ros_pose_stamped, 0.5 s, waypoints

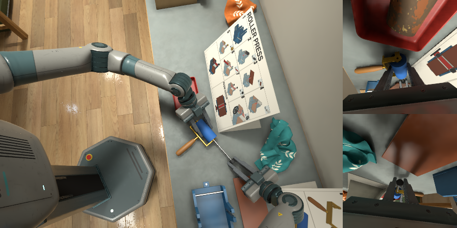R 661 -281 25, -12 70 -71, -99 -17 0, 24. L 630 -103 28, 11 -63 -77, 99 17 0, 47. Base. Camera 458 -199 890, 9 26 -96, 87 -49 -5
right_pose: {position: {x: 0.6611, y: -0.2808, z: 0.0246}, orientation: {x: -0.706, y: 0.596, z: 0.292, w: 0.247}}
right_gripper: {position: 0.0242}
left_pose: {position: {x: 0.6302, y: -0.1033, z: 0.0283}, orientation: {x: 0.606, y: 0.718, z: -0.219, w: 0.263}}
left_gripper: {position: 0.0473}
base: {forward: 0.0000, left: 0.0000, turn_left: 0.000}

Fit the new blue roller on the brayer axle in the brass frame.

right_pose: {position: {x: 0.6524, y: -0.2356, z: 0.0247}, orientation: {x: -0.706, y: 0.596, z: 0.292, w: 0.248}}
right_gripper: {position: 0.0000}
left_pose: {position: {x: 0.6301, y: -0.1033, z: 0.0290}, orientation: {x: 0.606, y: 0.718, z: -0.219, w: 0.263}}
left_gripper: {position: 0.0373}
base: {forward: 0.0000, left: -0.0001, turn_left: 0.000}
